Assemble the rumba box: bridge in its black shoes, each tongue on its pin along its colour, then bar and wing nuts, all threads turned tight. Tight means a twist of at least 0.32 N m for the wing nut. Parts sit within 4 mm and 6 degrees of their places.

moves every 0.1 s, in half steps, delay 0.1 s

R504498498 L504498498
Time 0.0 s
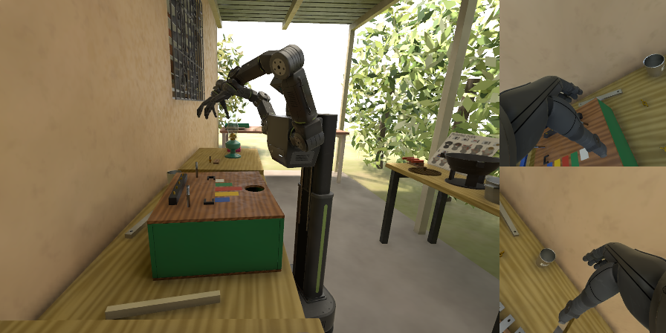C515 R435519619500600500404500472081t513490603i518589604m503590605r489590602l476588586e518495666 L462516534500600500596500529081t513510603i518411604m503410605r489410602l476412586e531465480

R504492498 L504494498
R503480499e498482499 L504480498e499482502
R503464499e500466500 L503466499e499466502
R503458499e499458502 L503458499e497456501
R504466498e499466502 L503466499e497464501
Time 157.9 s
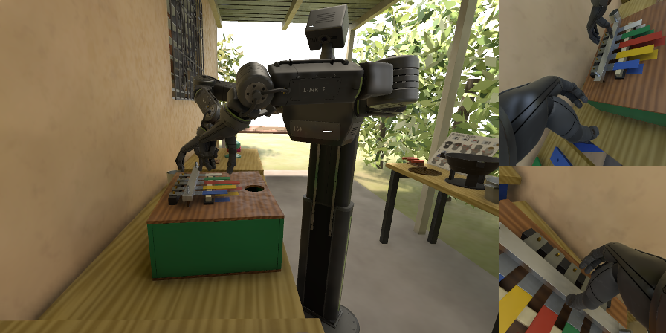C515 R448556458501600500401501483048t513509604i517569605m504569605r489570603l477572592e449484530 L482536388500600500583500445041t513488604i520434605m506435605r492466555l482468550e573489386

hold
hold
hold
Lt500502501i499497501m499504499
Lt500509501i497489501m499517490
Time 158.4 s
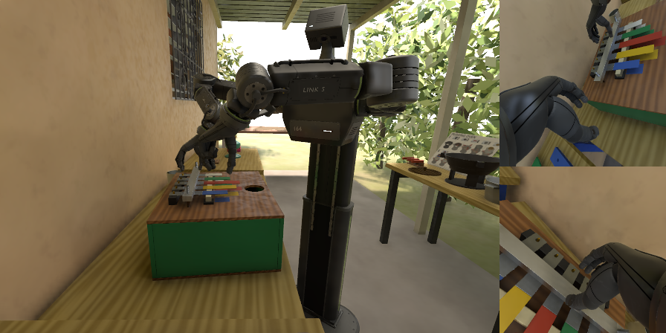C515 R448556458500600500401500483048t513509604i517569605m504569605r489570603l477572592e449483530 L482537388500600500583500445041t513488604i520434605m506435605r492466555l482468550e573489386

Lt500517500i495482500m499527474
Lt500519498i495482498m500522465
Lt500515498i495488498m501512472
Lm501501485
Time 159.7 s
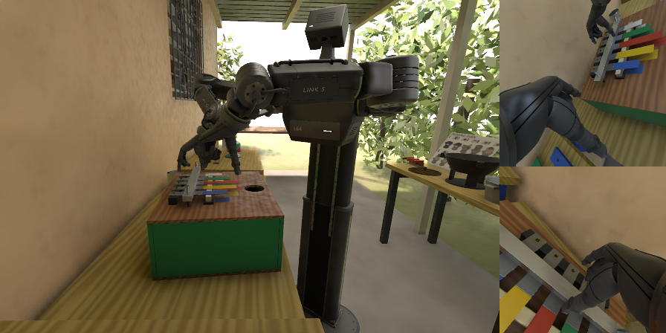C515 R448556458500600500401500483054t513497605i515583606m504543585r488545588l478550588e449483530 L482537388500600500583500445061t513511603i513413604m505463562r492466555l482468550e573489386

Rm501497485
Rm501499493l500501485
Rr500500497l501501494
Rm500500499
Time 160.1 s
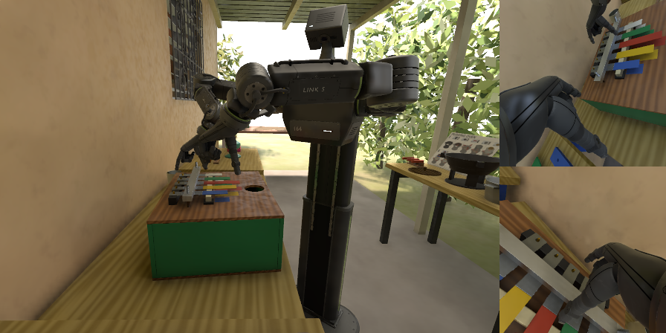C515 R448556458500600500401500483061t513490603i513589604m505537563r492534556l482533552e449483530 L482537388500600500583500445061t513511603i513413604m505463562r492466555l482468550e573489386

R503492499t500504501i499489502
R503480499t500509501i499484502l500500499
R490474501t500512501i500484501e504486505
R461478507t500513500i500488500e506490517
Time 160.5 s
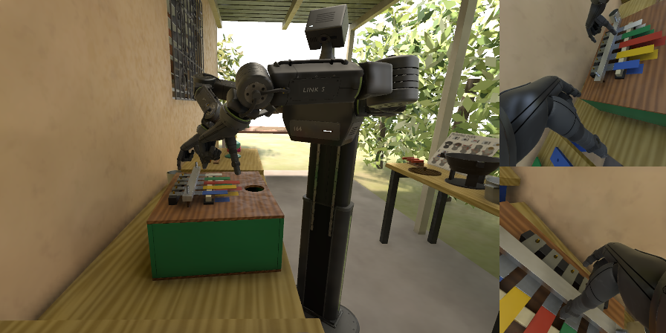C515 R447554458500600500401500483045t513498605i512574605m505537562r492534555l482533550e450482530 L482537388500600500583500445061t513511603i513413604m505463562r492466555l482468550e573489386

R426494512t500512500i500489500e505500526
R398520516t500512500i500495500e502520532
R383538526t500511500i500495500e500546535
R380544545499504502500t500504500i501495500e503562546
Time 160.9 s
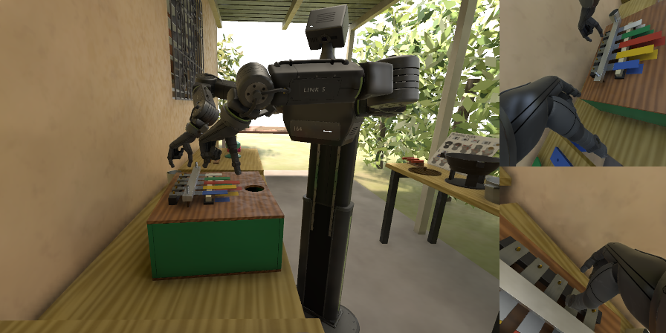C515 R436554460501600500402501483027t513511605i513565605m505537562r492534555l482533550e450482534 L482537388500600500583500445061t513511603i513413604m505463562r492466555l482468550e573489386

R388536571501506503500t500498500i500499500e511564564
R408522601501510503500t500502500i500499500
R429506623501512503500t500507499i500493499m500500499l500500499
R449494637499512502500t500501500i500499500m499500500
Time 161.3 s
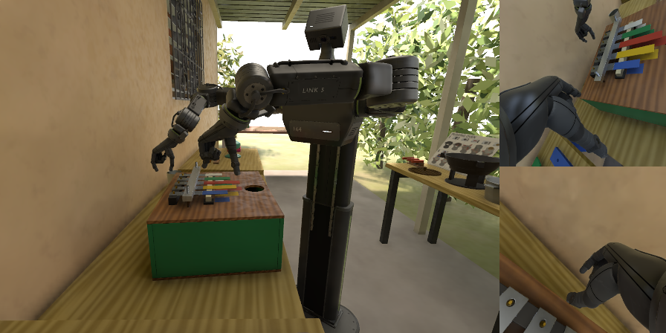C515 R418560471501600500401501486023t513514605i513562605m505537562r492534555l482533550e452492544 L482537388500600500583500445061t513511603i513413604m505463562r492466555l482468550e573489386

R460488642499514502500t500501500i500501500m500500501
R467488643499516502500m500500501
R477498642502522501500l500500501e565534590
R495516639502532501500e564522577
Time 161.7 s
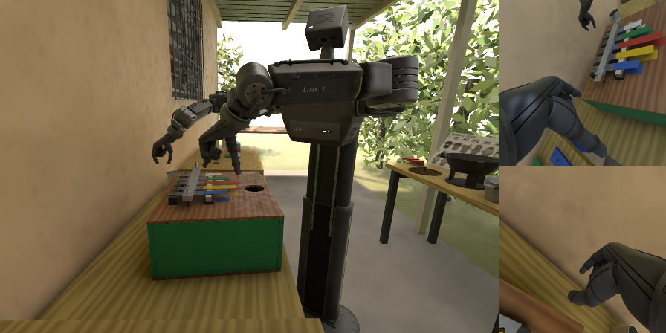C515 R411559494500600499400500494020t513516604i513561605m505537563r492534555l482533549e461499563 L482536388500600500583500445061t513511603i513413604m505463562r492466555l482468550e573489386

R514532634502540501500e561512566
R532548623502546501500e554502555
R542556613502548501500e546498544
R548560607502550501500e536486533
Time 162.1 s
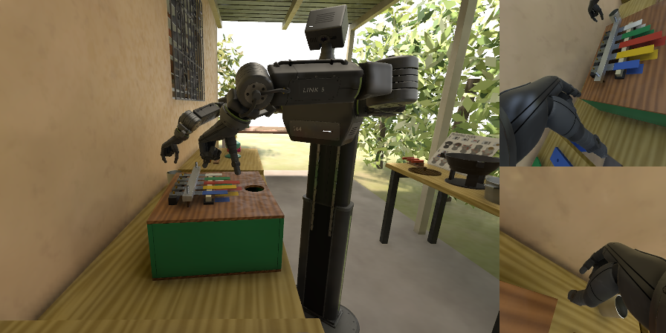C515 R413566517500600500402500519020t513516604i513562605m505537563r492534555l482533550e474503577 L482537388500600500583500445061t513511603i513413604m505463562r492466555l482468550e573489386

R550562604500552500500e529476526
R549562606500552500500e524472521
R547564602500552500500e515474514
R541572596500552500500e500482500
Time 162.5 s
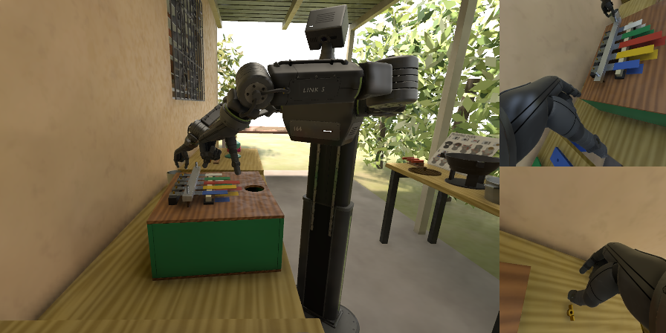C515 R420576534500600499412500547020t513516604i513562605m505537563r492534555l482533550e479499581 L482537388500600500583500445061t513511603i513413604m505463562r492466555l482468550e573489386

R534582588501550498500e482486487
R526594578503550499500e460494469
R519600570503550499500e444500453
R513602561502548501500e437510442
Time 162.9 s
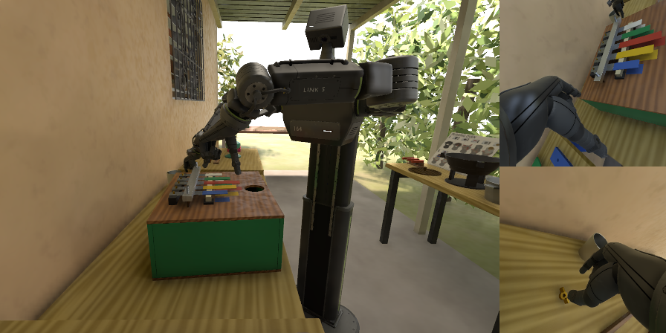C515 R425591548500600500428500570020t513516604i513562605m505537563r492534555l482533550e474497578 L482537388500600500583500445061t513511603i513413604m505463562r492466555l482468550e573489387

R510598550502540501500e435518436
R508592537500530500500
R507582523500520500500
R506566513
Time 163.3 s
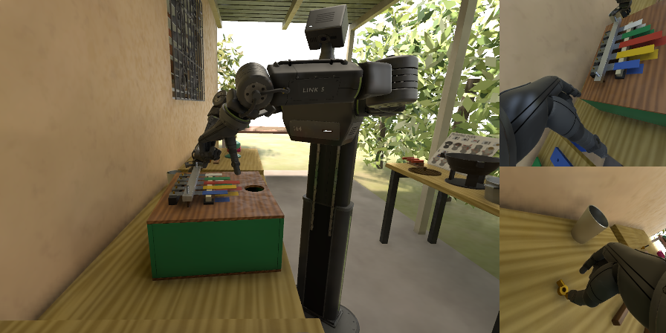C515 R426607555500600500443500582020t513516604i513562605m505537563r492534555l482533550e465500568 L482537388500600500583500445061t513511603i513413604m505463562r492466555l482468550e573489386

R504546505
R503526502
hold
hold
